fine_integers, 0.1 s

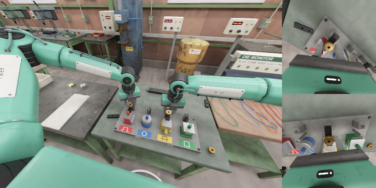R 485 -57 109, 0 0 -100, 9 -100 0, 40. L 486 173 109, 0 0 -100, 49 -87 0, 40. Base. Camera 136 21 557, 70 17 -69, 24 -97 0
48474,-5747,10857,-31355,-1446,27,3955,48576,17261,10854,-30347,-8021,62,4042,0,0,0

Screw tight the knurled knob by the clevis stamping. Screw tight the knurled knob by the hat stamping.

48469,-5791,10887,-30144,-8739,-16,3955,48582,17153,10889,-27721,-14758,94,4042,9,7,0
